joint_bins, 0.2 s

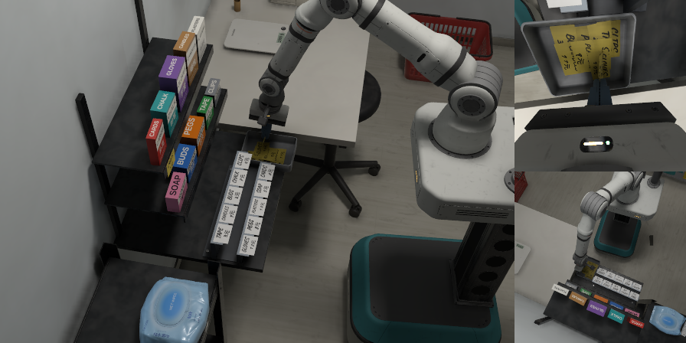R joints 17 57 102 2 16 78, 586 -156 30, 10 -2 -100, 99 -11 10, 0. Torso joints 585. Camera 487 1201 1446, 6 -65 -76, -100 -9 0

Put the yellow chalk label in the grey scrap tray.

129 131 130 124 131 131 0 128
